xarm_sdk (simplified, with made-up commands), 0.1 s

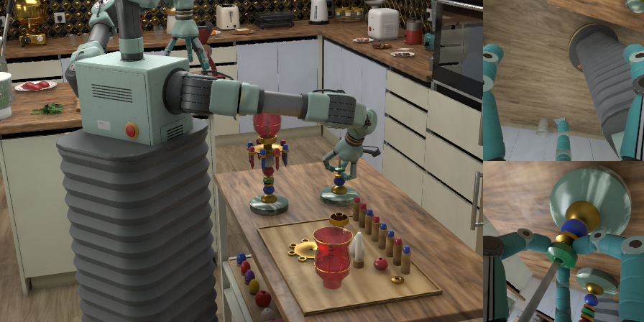R 568 -372 97, 22 43 -88, -97 1 -25, 30, tips 0 -24 133, 18 10 131, -21 11 132. L 432 136 449, 0 0 -100, 0 -100 0, 142, tips 0 82 147, 71 -41 147, -71 -41 147. Base. Camera -1266 -1237 883, 77 53 -34, 55 -83 -4
right.set_servo_cartesian([568.1, -371.6, 97.2, -164.4, 24.4, -83.8])
right.set_gripper_position(177)
right.move_thumb(0.0, -24.2, 132.7)
right.move_index(18.0, 10.2, 131.2)
right.move_middle(-20.9, 11.1, 132.4)
left.set_servo_cartesian([431.7, 135.5, 448.6, -179.9, 0.1, 0.1])
left.set_gripper_position(850)
left.move_thumb(0.0, 82.0, 146.6)
left.move_index(71.1, -41.0, 146.5)
left.move_middle(-71.1, -41.0, 146.5)
base.move(0.0, 0.0, 0.0)

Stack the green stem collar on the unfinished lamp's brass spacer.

right.set_servo_cartesian([568.2, -371.3, 95.8, -164.8, 23.9, -83.9])
right.set_gripper_position(169)
right.move_thumb(0.0, -24.2, 132.2)
right.move_index(18.1, 9.3, 131.6)
right.move_middle(-20.9, 10.6, 131.9)
left.set_servo_cartesian([431.8, 135.2, 448.7, -180.0, 0.1, 0.1])
base.move(-0.2, 0.0, 0.0)
